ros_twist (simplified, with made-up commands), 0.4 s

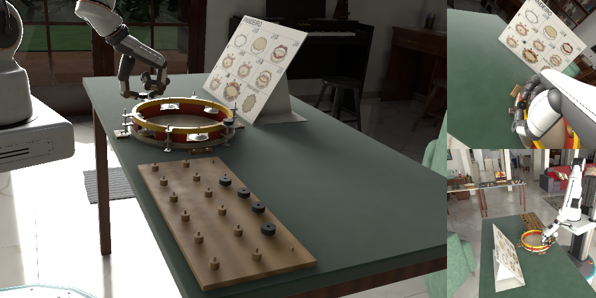R 495 146 55, -1 -1 -100, 98 -20 -1, 14, tips 24 41 155, 24 92 157, 9 62 104, -14 57 92, -30 55 84. Base. Camera -146 -936 426, 61 69 -38, 76 -64 6

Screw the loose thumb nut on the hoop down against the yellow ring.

twist: {linear: {x: -0.002, y: 0.000, z: -0.001}, angular: {x: 0.00, y: 0.01, z: 0.09}}
gripper: {position: 0.014}
thumb: {thumb_x: 0.000, thumb_y: 0.000, thumb_z: 0.000}
index: {index_x: 0.000, index_y: 0.000, index_z: 0.000}
middle: {middle_x: 0.000, middle_y: 0.000, middle_z: 0.003}
ring: {ring_x: 0.000, ring_y: 0.000, ring_z: 0.002}
little: {little_x: -0.002, little_y: 0.000, little_z: 0.003}
cmd_vel: {linear: {x: 0.000, y: 0.000}, angular: {z: 0.000}}
